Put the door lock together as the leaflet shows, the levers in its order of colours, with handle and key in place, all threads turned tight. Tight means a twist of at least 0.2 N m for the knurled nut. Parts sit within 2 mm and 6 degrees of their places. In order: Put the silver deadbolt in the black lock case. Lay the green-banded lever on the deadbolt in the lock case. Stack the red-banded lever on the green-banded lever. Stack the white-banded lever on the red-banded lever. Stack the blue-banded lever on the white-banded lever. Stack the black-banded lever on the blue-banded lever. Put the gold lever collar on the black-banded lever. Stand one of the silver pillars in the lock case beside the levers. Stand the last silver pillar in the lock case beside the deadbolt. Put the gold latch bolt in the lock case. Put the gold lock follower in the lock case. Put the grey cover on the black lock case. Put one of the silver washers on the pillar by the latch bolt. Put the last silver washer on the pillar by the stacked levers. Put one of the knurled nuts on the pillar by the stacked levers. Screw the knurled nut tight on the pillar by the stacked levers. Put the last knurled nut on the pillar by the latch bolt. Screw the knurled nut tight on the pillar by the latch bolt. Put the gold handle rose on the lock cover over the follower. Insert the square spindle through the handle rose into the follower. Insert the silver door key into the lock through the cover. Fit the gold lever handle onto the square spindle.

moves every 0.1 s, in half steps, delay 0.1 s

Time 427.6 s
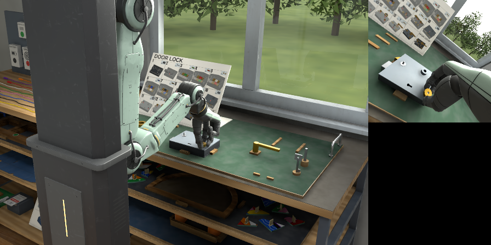C522 R520668622500600501563500578016t518536649i531572650m509571650r487549573e457637529

R497500504500560500500t504520494r500501497
R499500503500562500500
R499500503500566500500
R497500504498570501500t505520494r500501498
R498500505498576501500
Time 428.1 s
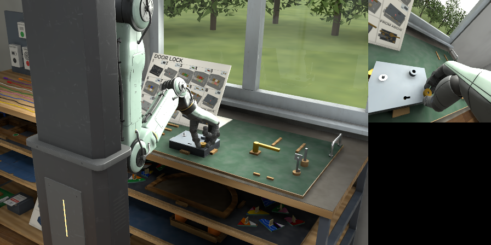C522 R520668622500600501596499529016t517537649i531572650m509571650r487550569e461637533

R500498504499584498500
R498498505499566498500t513520495r500501500
R499498507498530501500
hold
Rt512519495i498490497
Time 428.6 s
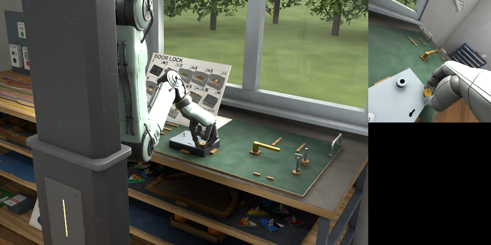C522 R520668622501600500596499472014t514538648i531572650m509570650r487551568e466637547

R501498506t511518495
Rt505509498i499495498m499496498
Rt499500500i500499500m500501500
R501500506500496500500t499500500i501500500
R501500506500494500500t499500500i500501500m501501500
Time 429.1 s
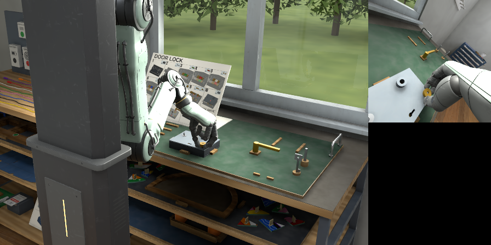C522 R520668622500600500596500472016t515537649i530573650m508570650r487552568e466637548

R500500504500492500500t501500500m500501500
R500500504500488500500t501499500i500502500m500502500
R501500502500466500500t502495499i500505499m500506499r500499501
R501500502500438500500t504493499i500506500m500511499r500498506
R500500500500426500500t505493499m500511499r500497508
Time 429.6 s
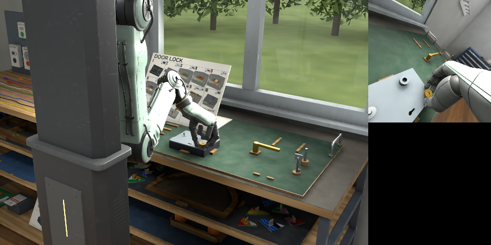C522 R520668623500600500598500482020t514535649i531575650m509573650r487552568e465637544

R499500498502428499500t504499500m500504500r500498508
R499500498502432499500t502502501r500499506
R499500498500436500500r500500504
R500500500501440502500
R500500500503442501500
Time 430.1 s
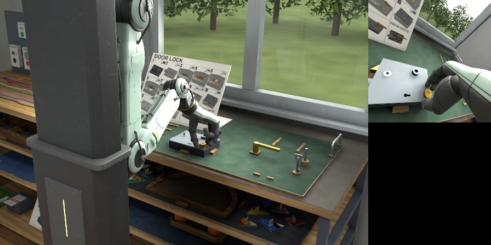C522 R520668622500600499586500551031t519531649i531580650m509582649r487548578e459637530

R500500500502442499500r500500501
R500500500500444500500
R502500499500444500500
R502502499500442500500
R500500500501440502500
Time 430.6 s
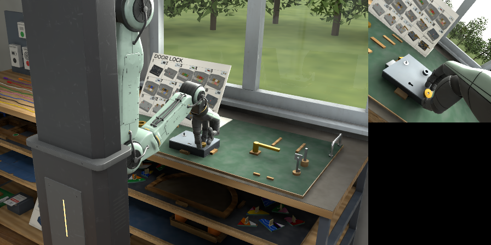C522 R520668622500600500547500588031t519531649i531580650m509581649r487548580e457637531

R500500500501436502500
R500500500500432500500
R500500500498424501500
R500500500498418501500
R503500501498412501500
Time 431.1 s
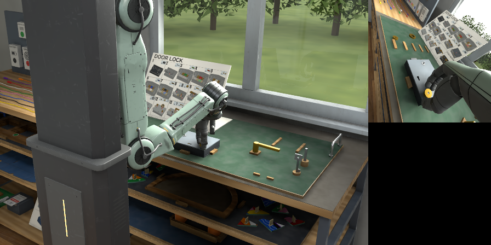C522 R520668623500600501492499600031t519531649i531581650m509581649r487548580e466637541

R503500501498410501500
R500500500498438501500
R498500501498476501500
hold
hold
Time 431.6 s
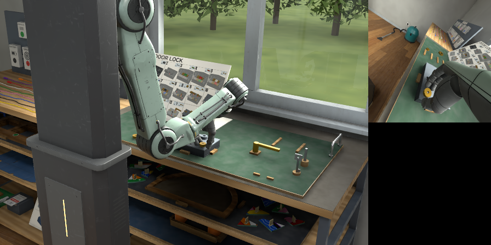C522 R520668623500600501431499572031t519531649i531581650m509581649r487548580e481635552

hold
hold
Rt500504500i500496500m500498501
R500500500500502500500t500506500i500494500m500496501
R500500500500504500500t500506500i500494500m500495500
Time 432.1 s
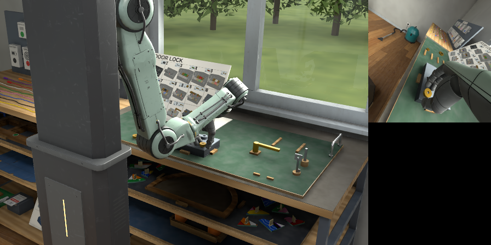C522 R520668623500600500431500572030t519532649i531580650m509581650r487548580e481635552

R500500500500508500500t500505500i500494500m500494500
R500500500500516500500t500500499i500494500m500494500
R498502501500528500500i500498499m500494499
R498502501500554500500m500494499
R500502500500580500500m500494500
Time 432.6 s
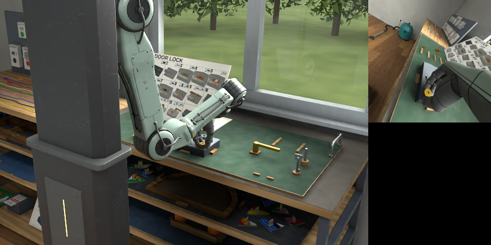C522 R520668623500600500441500581019t519535649i531573651m509573650r487548580e478635550

R502500499500584500500i500499500m499500500
R499500498499580498500t502508498i499496499m499498498r500500499
R499502498501574497500t502515496i499493498m499495496r500500496
R500500500502568499500t503519495i498491497m499492496
R498500501502564499500r500500496
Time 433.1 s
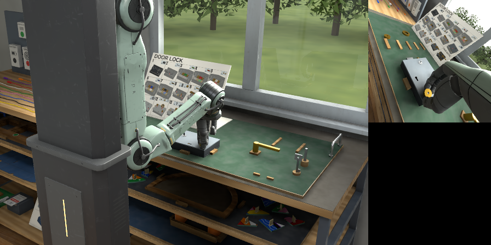C522 R520668623499600500511500599017t518535648i531572650m508571649r487548579e462637537

R498500501501560497500t503517496r500500497
R498500501499558498500m500493497r500500497
R499500503499558498500r500500497
R499500503499558498500r500501497
R499500503502560499500
